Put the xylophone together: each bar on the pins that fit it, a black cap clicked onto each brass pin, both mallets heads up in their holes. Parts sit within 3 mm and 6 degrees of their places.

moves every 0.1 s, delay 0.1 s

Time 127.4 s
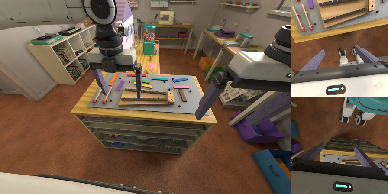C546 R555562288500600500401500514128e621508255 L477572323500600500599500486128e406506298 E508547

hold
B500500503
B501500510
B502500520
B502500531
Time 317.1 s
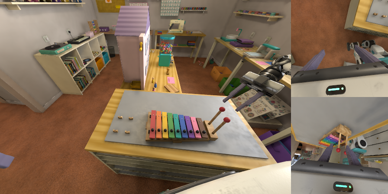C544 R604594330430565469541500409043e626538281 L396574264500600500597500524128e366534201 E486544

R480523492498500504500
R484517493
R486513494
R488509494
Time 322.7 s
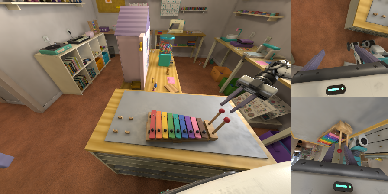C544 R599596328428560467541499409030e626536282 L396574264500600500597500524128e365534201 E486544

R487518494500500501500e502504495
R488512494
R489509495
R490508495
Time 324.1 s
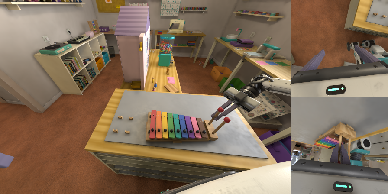C544 R589609324427559466541500409010e627538278 L396574264500600500597500524128e366534201 E486544

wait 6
R501500500500500501509
R501500500500500502500
R501501500
R500500500500500500514
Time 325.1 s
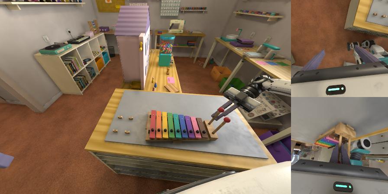C544 R589608323426558466542500409010e627539279 L396574264500600500597500524128e366534201 E486544

hold
R500500500
hold
hold
hold
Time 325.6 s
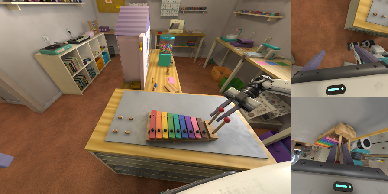C544 R589609323426558466542500409024e627539279 L396574264500600500597500524128e366534201 E486544

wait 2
R506496503
R512490506
R518483509
R523477511
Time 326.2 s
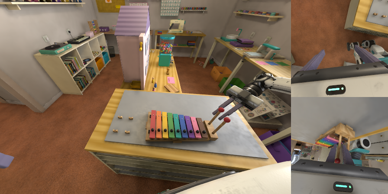C544 R593606325426558466541500409024e627539280 L396574264500600500597500524128e365534201 E486544

R525473511
R523472510499500501540
R514481506499500501540e487492518 Le499500500
R507490504500500500540e488486514
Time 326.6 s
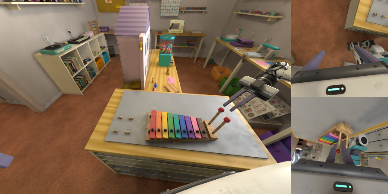C544 R603594330425557466541500409024e623538286 L396573264500600500597500524128e365534201 E486544

R505494502501500499540e493487509
R503497500500500499532
hold
hold
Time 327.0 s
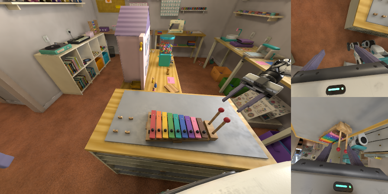C544 R605592330426558467541500409064e620533290 L396574264500600500597500524128e365534201 E486544

hold
hold
hold
hold
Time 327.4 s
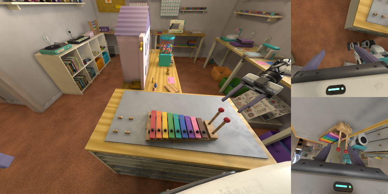C544 R605592330426558467541500409070e620533290 L396574264500600500597500524128e366534201 E486544

hold
hold
hold
hold
